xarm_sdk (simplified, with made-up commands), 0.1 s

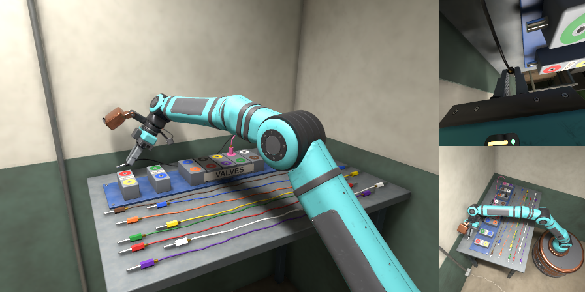R 1010 299 65, 5 60 -80, -100 7 -1, 14. Base. Camera 10 512 452, 82 -48 -32, -50 -86 0
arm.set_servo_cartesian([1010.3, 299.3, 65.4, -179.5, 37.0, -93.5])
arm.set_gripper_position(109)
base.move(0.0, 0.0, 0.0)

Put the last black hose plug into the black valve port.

arm.set_servo_cartesian([997.6, 273.8, 95.0, -179.8, 27.6, -86.2])
arm.set_gripper_position(0)
